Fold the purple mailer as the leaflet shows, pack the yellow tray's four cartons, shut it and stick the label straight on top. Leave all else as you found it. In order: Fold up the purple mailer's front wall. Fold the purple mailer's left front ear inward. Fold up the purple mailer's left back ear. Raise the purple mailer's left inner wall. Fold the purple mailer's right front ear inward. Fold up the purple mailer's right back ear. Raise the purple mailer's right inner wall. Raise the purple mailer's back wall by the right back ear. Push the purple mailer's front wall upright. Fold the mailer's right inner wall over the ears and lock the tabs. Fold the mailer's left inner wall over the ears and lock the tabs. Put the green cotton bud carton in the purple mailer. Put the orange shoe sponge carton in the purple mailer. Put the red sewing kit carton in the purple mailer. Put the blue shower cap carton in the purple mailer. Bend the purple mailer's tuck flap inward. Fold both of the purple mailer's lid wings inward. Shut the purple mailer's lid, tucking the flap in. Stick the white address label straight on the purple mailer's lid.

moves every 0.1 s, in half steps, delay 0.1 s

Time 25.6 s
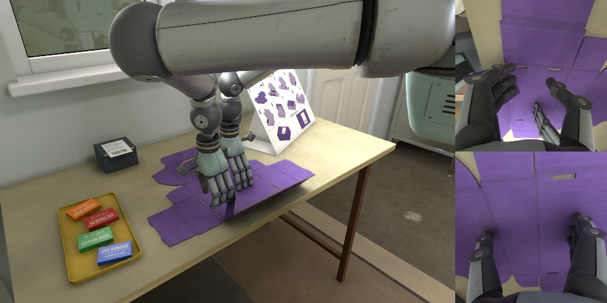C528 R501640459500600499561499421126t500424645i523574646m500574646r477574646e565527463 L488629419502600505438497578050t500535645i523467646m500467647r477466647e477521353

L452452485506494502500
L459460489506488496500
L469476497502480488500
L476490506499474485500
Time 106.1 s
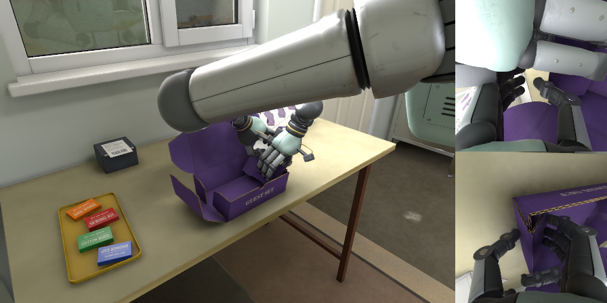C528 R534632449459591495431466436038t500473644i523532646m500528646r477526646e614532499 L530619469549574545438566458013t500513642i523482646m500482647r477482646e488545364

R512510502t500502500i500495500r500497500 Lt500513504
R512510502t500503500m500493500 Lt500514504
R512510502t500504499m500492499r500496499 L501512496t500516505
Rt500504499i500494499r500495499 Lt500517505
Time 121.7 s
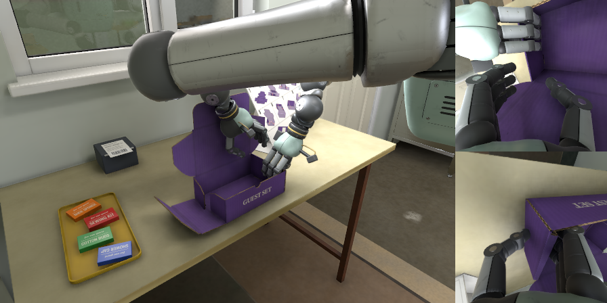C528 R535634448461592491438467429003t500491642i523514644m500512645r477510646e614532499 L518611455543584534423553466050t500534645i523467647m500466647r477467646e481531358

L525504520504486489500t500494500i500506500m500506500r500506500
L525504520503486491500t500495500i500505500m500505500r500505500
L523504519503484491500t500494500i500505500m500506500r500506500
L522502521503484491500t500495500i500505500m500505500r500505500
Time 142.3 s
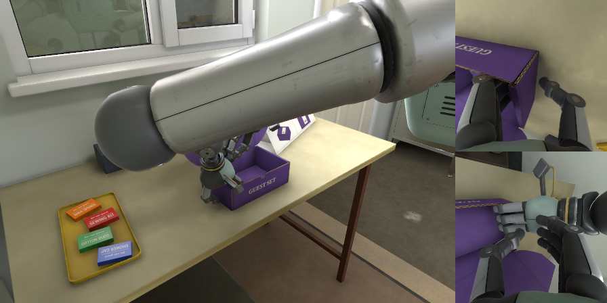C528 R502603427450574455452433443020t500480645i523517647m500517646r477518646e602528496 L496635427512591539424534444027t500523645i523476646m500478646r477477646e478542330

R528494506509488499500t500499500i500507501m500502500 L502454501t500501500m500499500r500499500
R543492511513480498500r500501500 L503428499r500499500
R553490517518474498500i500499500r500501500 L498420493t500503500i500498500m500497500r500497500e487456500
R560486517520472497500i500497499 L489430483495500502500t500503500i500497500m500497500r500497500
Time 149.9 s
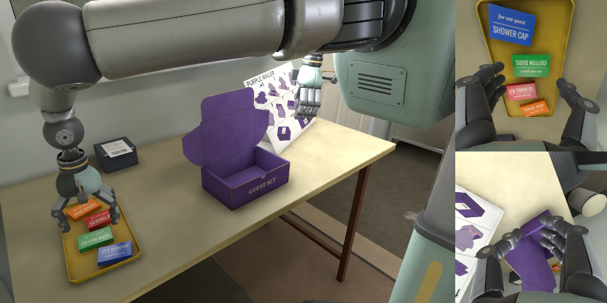C528 R559593478487598488515491402029t500475645i523523647m500523646r477523647e628496522 L416629391500600500411500455090t500554645i523447647m500447647r477447647e456520340

L509548493503494497500
L506536496503496497500
L503522499
L503514499501500498500
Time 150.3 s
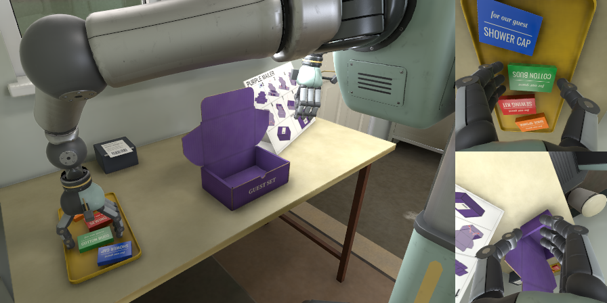C528 R559593478487598488515491402029t500475645i523523647m500523646r477523647e628496522 L417639389502600501413502450091t500556645i523447647m500447647r477447647e456524342

L503514497t500494500i500503500m500504500r500503500
Lt500490500i500506500m500507500r500507500
Lt500487500i500510500m500510500r500510500
Lt500486501i500512500m500511500r500512500
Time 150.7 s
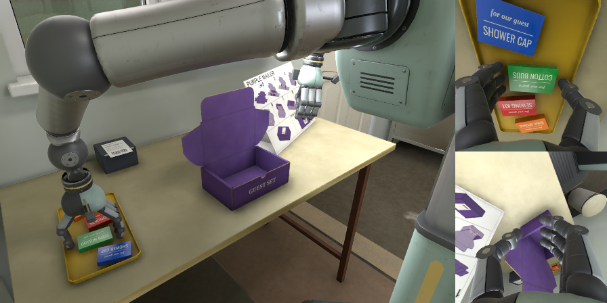C528 R559593478487598488515491402029t500475645i523523647m500523646r477523647e628497522 L417639390501600501414502450090t500556644i523447646m500449646r477448646e456525343

Li500511500m500506500r500506500
Lt500487501i500506500m500505500r500506500
Lt500491501i500501500m500501500r500501500
Lt500495501i500502501m500503501r500503501
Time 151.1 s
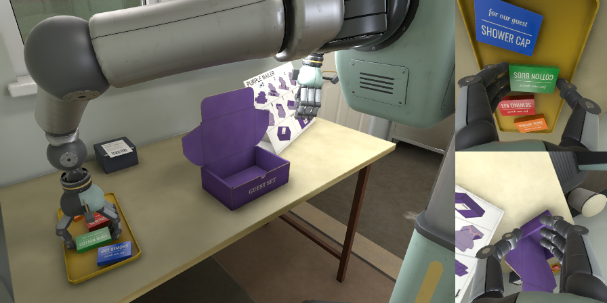C528 R559593478487598488515491402029t500475645i523523647m500523646r477523647e628497522 L417639389501600501414502450079t500553644i523456646m500456646r477456646e456525343

Lt500491500i500505500m500506500r500506500
hold
L505514498t500490501i500505500
Lt500490501i500505500m500505500r500505500
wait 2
L505496498
L509478499498502499500
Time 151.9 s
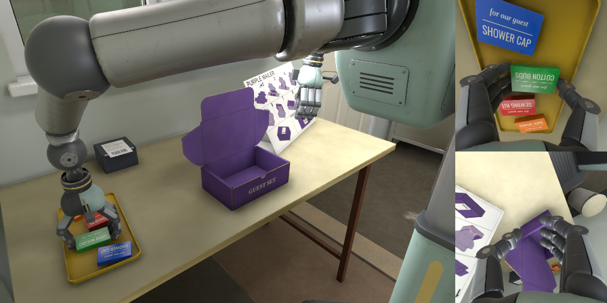C528 R559593478487598488515491402029t500475645i523523647m500523646r477523647e628497522 L417639390501600501414502450075t500552644i523459646m500459646r477459646e456525343

L523454508499500504500t500490500i500504500m500505500r500505500
L544440518499498504500t500491500i500505500
L569448532499496502500
L586464540
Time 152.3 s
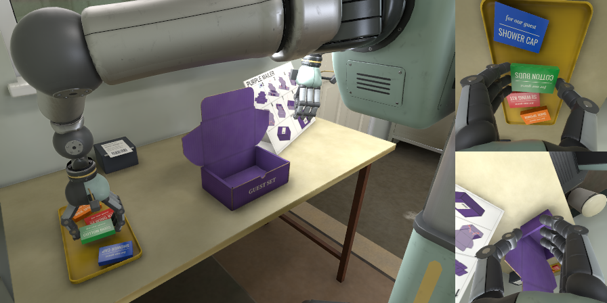C528 R559593478487598488515491402029t500475645i523523647m500523646r477523647e628496522 L422632392500600500414500450072t500550645i523460646m500460646r477460646e457521338

L591472544500496500500
L590474546500496500500e495490515
L592474546498496499500
L592472546500496500500
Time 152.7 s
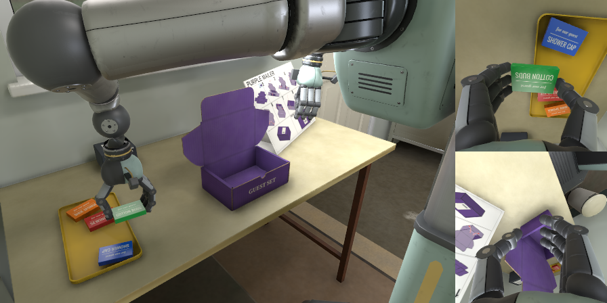C528 R559593478487598488515491402029t500475645i523523647m500523646r477523647e628497522 L441625401500600500415500447072t500550645i523460646m500460646r477460646e457519338

L592474544500496500500
L592474544500496500500
L592474546500496500500
L589474547501496498500e491488567
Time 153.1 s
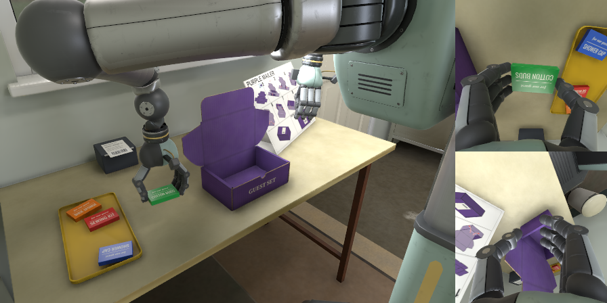C528 R559593478487598489515491402029t500475645i523523647m500523646r477523647e628497522 L461619412499600500417499444072t500550645i523460646m500460646r477460646e455519345

L588476549501496498500e491472582
L587478553500496500500e495466596
L586484555500496500500e501470607
L585490559500496500500e508480607
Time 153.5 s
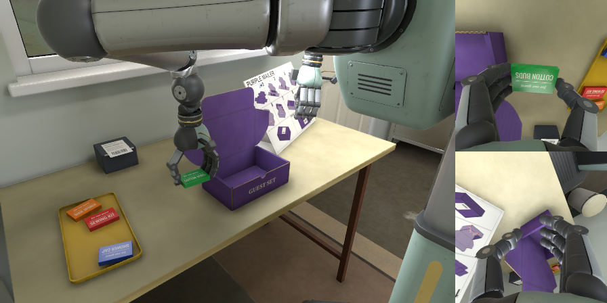C528 R559593478487598488515491402029t500475645i523523647m500523646r477523647e628497522 L480614423500600500419500442071t500550645i523460646m500460646r477460646e453515362

L582496562500496500500e518492609
L580502566500496500500e527486614
L576508566500496500500e534488610
L572514567500496500500
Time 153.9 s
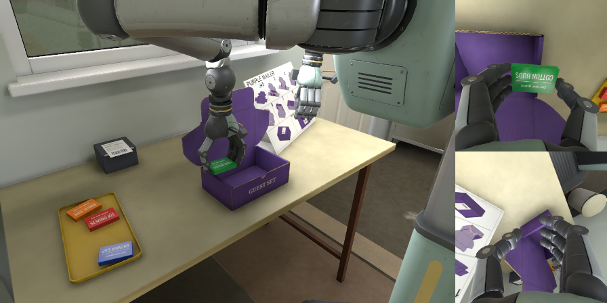C528 R559593478487598488515491402029t500475645i523523647m500523646r477523647e628496522 L498613437500600500421500439071t500549645i523460646m500460646r477460646e457511387

L558536551501496498500
L544558537
L528580523
L515588512
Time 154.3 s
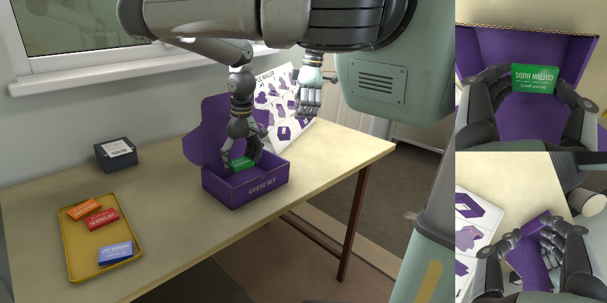C528 R559593478487598488515490402029t500475645i523523647m500523646r477523647e628496522 L511621450500600499422500437071t500549645i523460646m500460646r477460646e464516405

L509574503502500501500
L504552499
L501528498
L500512500
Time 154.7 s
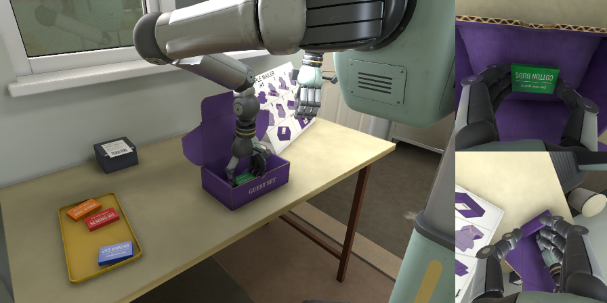C528 R559593478487598488515490402029t500475645i523523647m500523646r477523647e628496522 L514638452500600500422500437071t500549645i523460646m500460646r477460646e468527408

hold
hold
hold
Lt500496500i500502500m500502500r500502500
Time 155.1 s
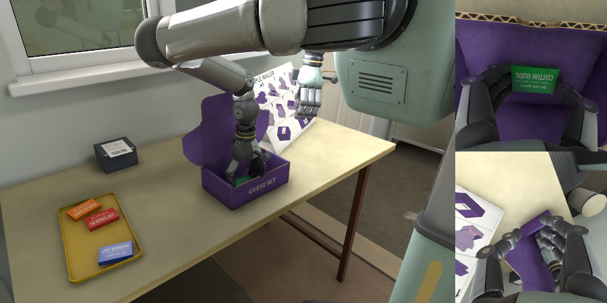C528 R559593478487598488515491402029t500475645i523523647m500523646r477523647e628496522 L514639452500600500422500437071t500549645i523461646m500461646r477461646e468528408

Lt500501500i500500501m500500501r500500501
Li500499500m500499500r500499500
Li500499500m500499500r500499500
Lt500501500i500499500m500499500r500499500
Li500498500m500498500r500498500
Lt500505500i500494500m500494500r500494500
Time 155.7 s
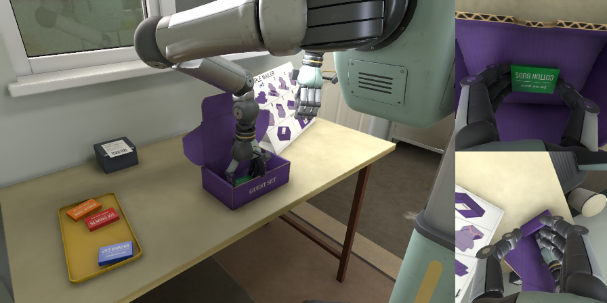C528 R559593478487598488515490402029t500475645i523523647m500523646r477523647e628496522 L514639452500600500422501437075t500552645i523459646m500459646r477459647e468528408

Lt500506500i500488500m500488500r500488500
Lt500504500i500487500m500487500r500487500
Lt500500501i500489499m500489499r500489499
Lt500497500i500493499m500493499r500493499
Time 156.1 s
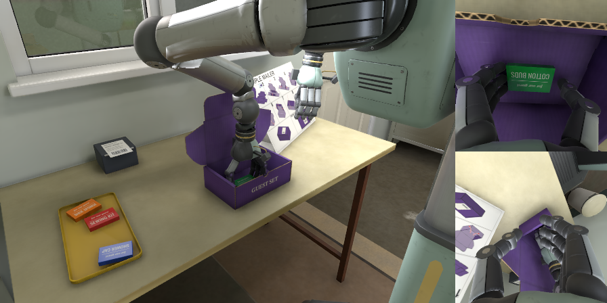C528 R559593478487598488515490402029t500475645i523523647m500523646r477523647e628496522 L513639452500600500422500437090t500556645i523449646m500449647r477448647e468528408

Li500496500
L501490496t500497500i500499501m500499500r500499500
L501474496i500501501m500502501r500502500
L501450498i500504501m500504501r500505501
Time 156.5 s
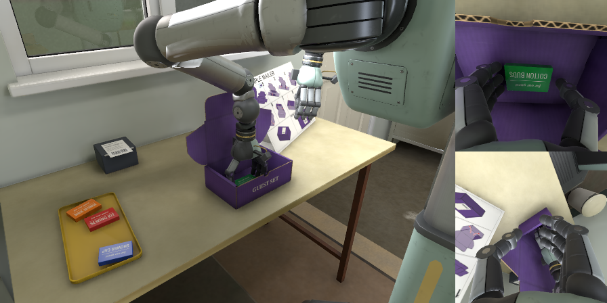C528 R559593478487598488515490402029t500475645i523523647m500523646r477523647e628496522 L514638452500600500422500437091t500553645i523444646m500444646r477444646e468528408

L499424497i500505500m500505501
L491412490
L478416479m500502500r500502500
L462434463498498499500t500497500i500502500m500502500r500503500
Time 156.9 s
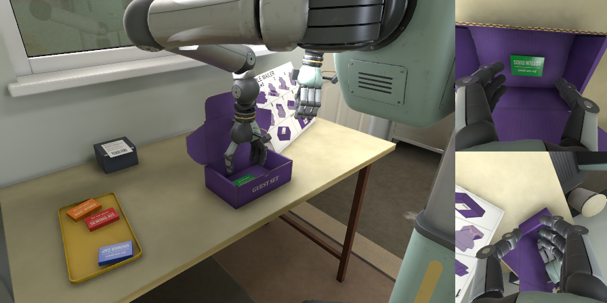C528 R559593478487598488515490402029t500475645i523523647m500523646r477523647e628496522 L512622451500600500422500437086t500552645i523449647m500449647r477449647e465520406

L447458447498496499500t500502500i500501500m500500499r500501500
L435478438500496500500t500501500
Re496502499 L429488432500496500500t500501500m500499500r500499500e468482407
L427492433500494500500i500499500
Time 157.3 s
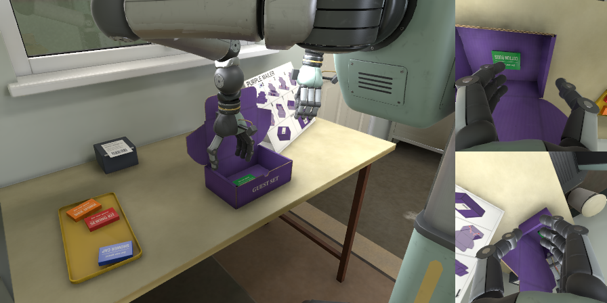C528 R559593478487598488515490402029t500475645i523523647m500523646r477523647e628496522 L500614439500600500424500435086t500553645i523449646m500449646r477450647e458513390

L428494435r500499500
L425498437500496500500r500499500
L423504438498494499500
L421508443497494501500t500501500i500499500m500499500r500499500
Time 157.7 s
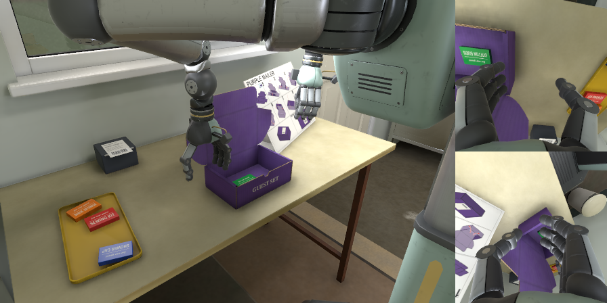C528 R559593478487598488515490402029t500475645i523523647m500523646r477523647e629497522 L483613425500600501426501433086t500553645i523449647m500449647r477449647e453511368

L420510452499496502500e501498428
L416512463500494500500e503500444
L412512474500494500500e504500465
L407512487500494500500t500501500i500499500r500499500
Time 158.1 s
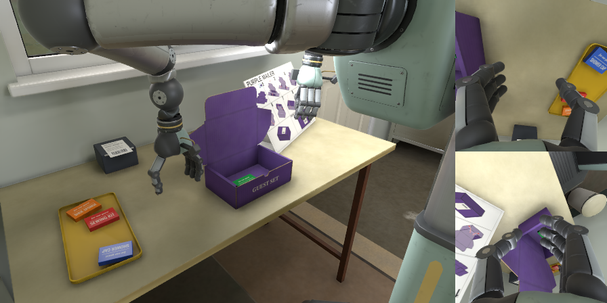C528 R559593478487598488515491402029t500475645i523523647m500523646r477523647e629497522 L464616415500600500429500429088t500553645i523448647m500448647r477449647e454511351

L406512495499496502500
L406514502499496502500
L406512506500494500500
L404512507500494500500t500501500i500499500m500499500r500499500
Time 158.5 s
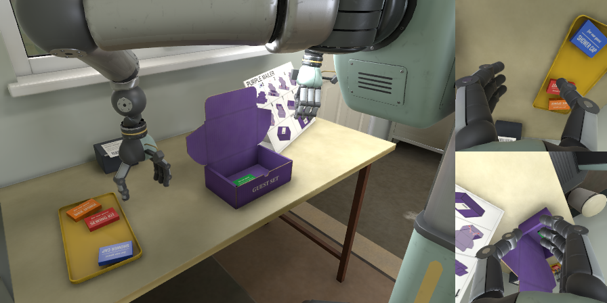C528 R559593478487598488515491402029t500475645i523523647m500523646r477523647e628496522 L442619414501600500432500427088t500554645i523448647m500448647r477448647e454512349

L405512508501496503500
L407512511501496503500
L405512508499494502500
L405510510499494502500m500499500r500499500e500514575
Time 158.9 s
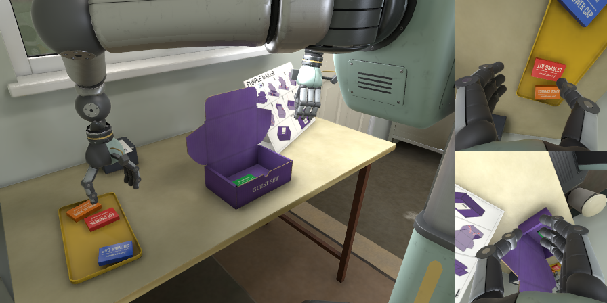C528 R559593478487598489515491402029t500475645i523523647m500523646r477523647e628496522 L421623415501600500434500424089t500554645i523447647m500447647r477448647e453514357

L407510509501494503500e505516580
L421506507501496503500e508522577
L443506505499496502500
L467502503
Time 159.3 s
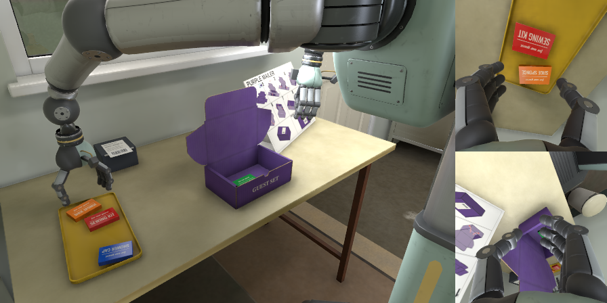C528 R559593478487598488515491402029t500475645i523523647m500523646r477523647e628496522 L402625417501600500437500422090t500554645i523447647m500447647r477447647e454517373

hold
hold
hold
L503498499
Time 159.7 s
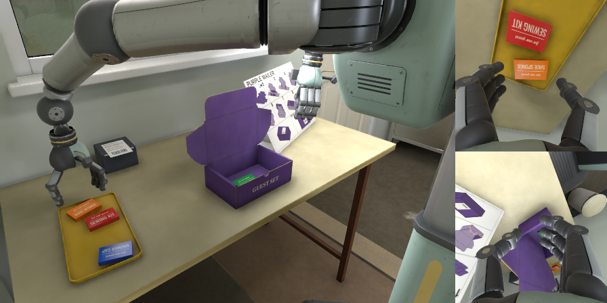C528 R559593478487598489515491402029t500475645i523523647m500523646r477523647e628496522 L399626417500600500438500422090t500554645i523447647m500447647r477447647e455520379

hold
hold
hold
hold
L505496498
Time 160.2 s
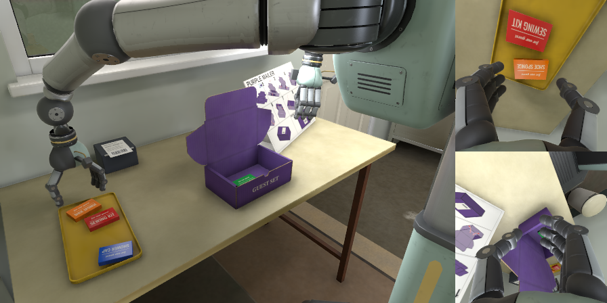C528 R559593478487598488515491402029t500475645i523523647m500523646r477523647e628496522 L399626417500600500438500422090t500554645i523447647m500447647r477447647e455520379

L505496498
L505496498
hold
hold
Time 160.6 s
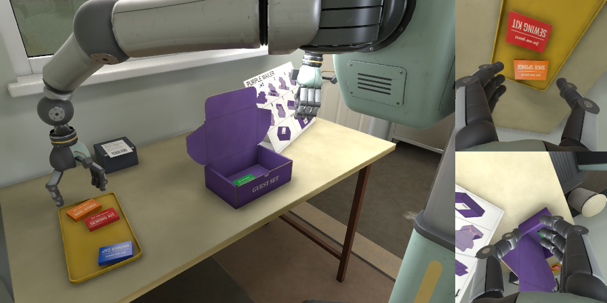C528 R559593478487598488515491402029t500475645i523523647m500523646r477523647e628496522 L399626417500600500438500422090t500554645i523447647m500447647r477447647e455520378

L503510497502498501500t500499500i500501500m500501500r500501500
L503524497502496501500t500497500
L506540496500496500500t500494500i500503500m500503500r500503500
L505548498501496498500t500499500i500501500m500501500r500499500
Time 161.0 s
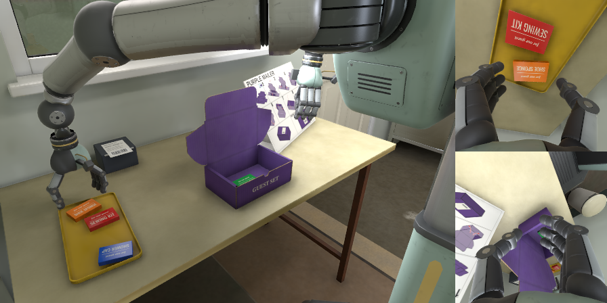C528 R559593478487598488515491402029t500475645i523523647m500523646r477523647e628496522 L399628417500600500439500421089t500554645i523448647m500447647r477447647e455522378

L506546496503496499500t500501500r500500499
L503534497504496499500
L505522498
L504512499503500499500
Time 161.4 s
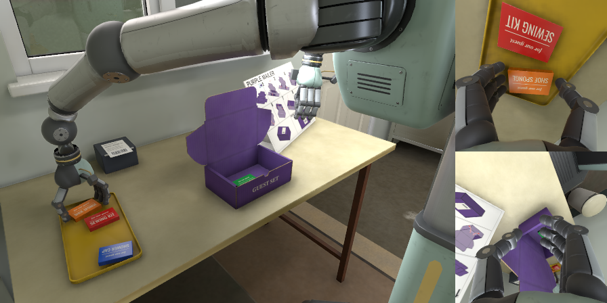C528 R559593478487598488515491402029t500475645i523523647m500523646r477523647e628496522 L400638416501600502441502419086t500552645i523449647m500448647r477448646e457529381

Lt500501500r500500501
Lt500498500i500502500m500502500r500503501
Lt500495500i500505500m500505500r500507500
Lt500491500i500509500m500509500r500510500
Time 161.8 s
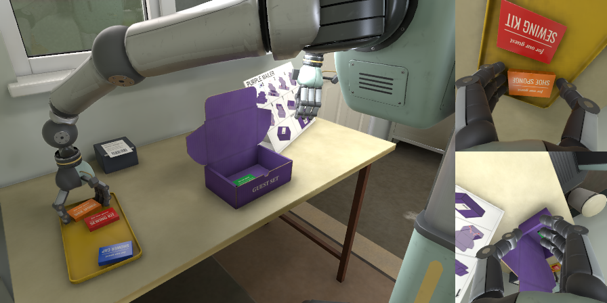C528 R559593478487598488515491402029t500475645i523523647m500523646r477523647e628496522 L400639416501600502441502419087t500553645i523449647m500449647r477448647e457530382

Lt500488500i500511500m500511500r500511500
Li500505500m500505500r500505500
Lt500501500i500505500m500505500r500501500
Lt500498501i500499500m500501500r500502500
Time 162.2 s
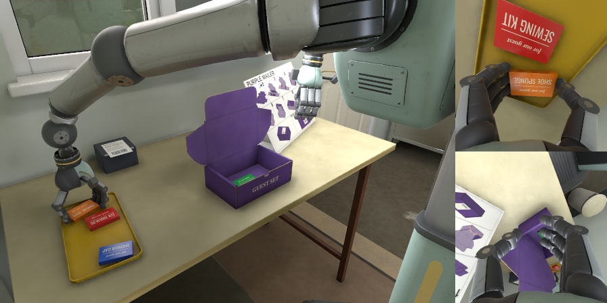C528 R559593478487598488515491402029t500475645i523523647m500523646r477523647e628497522 L399639416501600502442502419075t500550645i523458647m500457647r477457647e457530382

Lt500495501i500501500m500503500r500503500
Lt500493501
Lt500491500i500504500m500504500r500505500
hold
Lm500505500
Lt500491500r500505500
L506502500
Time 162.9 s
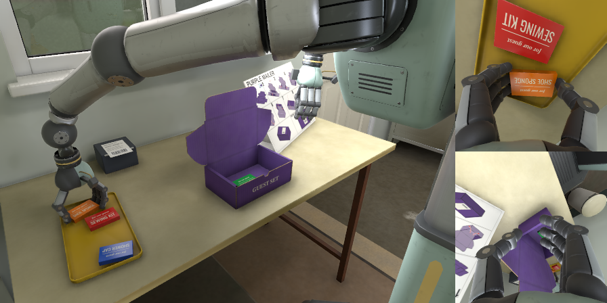C528 R559593478487598488515491402029t500475645i523523647m500523646r477523647e628497522 L399639416501600502442502419074t500550645i523461647m500458647r477459647e457530382

L506486500
L511468498498502499500
L525450494497502503500
L551444495497502503500
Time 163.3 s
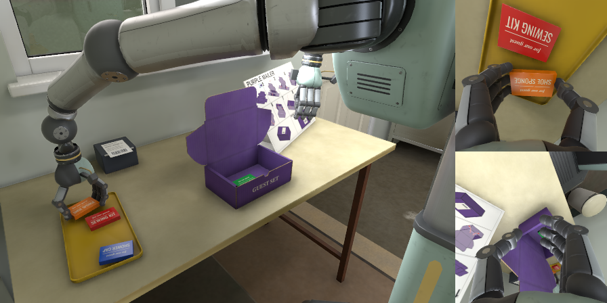C528 R559593478487598488515490402029t500475645i523523647m500523646r477523647e628497522 L401636416501600501441501419073t500549645i523461647m500458647r477459647e456528380

L577452494499504502500
L596468494500506500500e491468433
L605476493498506499500e497474444
L606480496498506499500e499484455
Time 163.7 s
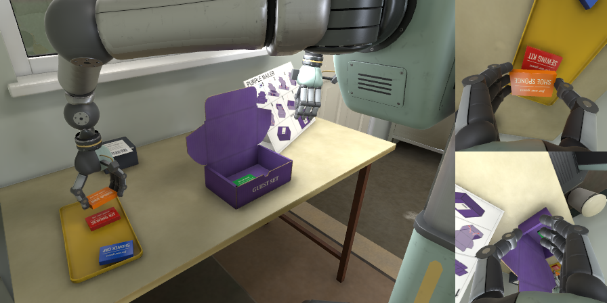C528 R559593478487598489515491402029t500475645i523523647m500523646r477523647e629497522 L418627415499600500438500421073t500548645i523461647m500458647r477459647e453518363

L606480496501506498500e499490461
L606478494501506498500
L603476497500506500500
L605478498500508500500
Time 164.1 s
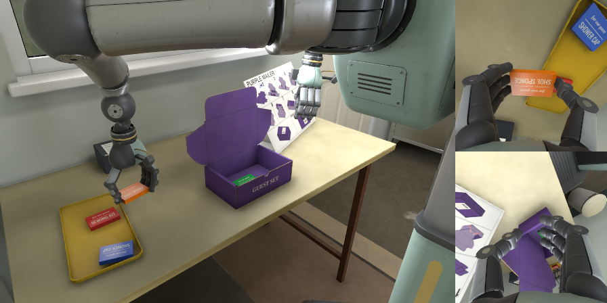C528 R559593478487598488515491402029t500475645i523523647m500523646r477523647e629496522 L440622415499600500435500424072t500548645i523461647m500458647r477459647e453514352

L604478500501506498500
L606478502499506497500
Re496500499 L601480509498506499500e497492526
L599480519500506500500e495490543
